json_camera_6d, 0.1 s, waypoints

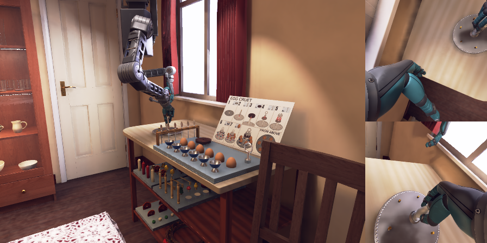R -102 -2 1709, 0 98 21, 40 -20 89, 16, tips 14 27 124, 24 59 125, 7 58 126, -10 43 56. L -154 -185 1978, -69 69 21, -72 -68 -14, 96, tips 15 12 123, 21 -106 124, 4 -106 125, -13 -107 122. Base. Camera 436, -1 -98 -21
{"right": {"position": [-0.102, -0.002, 1.709], "rotation": [-0.915, -0.084, 0.395, 0.403, -0.198, 0.893], "gripper": 0.016, "thumb": [0.014, 0.027, 0.124], "index": [0.024, 0.059, 0.125], "middle": [0.007, 0.058, 0.126], "ring": [-0.010, 0.043, 0.056]}, "left": {"position": [-0.154, -0.185, 1.978], "rotation": [-0.041, 0.248, -0.968, -0.722, -0.677, -0.143], "gripper": 0.096, "thumb": [0.015, 0.012, 0.123], "index": [0.021, -0.106, 0.124], "middle": [0.004, -0.106, 0.125], "ring": [-0.013, -0.107, 0.122]}, "base": [0.000, 0.000, 0.000]}

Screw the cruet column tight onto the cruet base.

{"right": {"position": [-0.104, -0.004, 1.709], "rotation": [-0.458, -0.192, 0.868, 0.889, -0.109, 0.445], "gripper": 0.001, "thumb": [0.019, 0.042, 0.120], "index": [0.022, 0.052, 0.123], "middle": [0.006, 0.050, 0.122], "ring": [-0.010, 0.043, 0.056]}, "left": {"position": [-0.155, -0.185, 1.978], "rotation": [-0.040, 0.248, -0.968, -0.724, -0.675, -0.143], "gripper": 0.096, "thumb": [0.015, 0.012, 0.123], "index": [0.021, -0.106, 0.124], "middle": [0.004, -0.106, 0.125], "ring": [-0.013, -0.107, 0.122]}, "base": [0.000, 0.000, 0.000]}
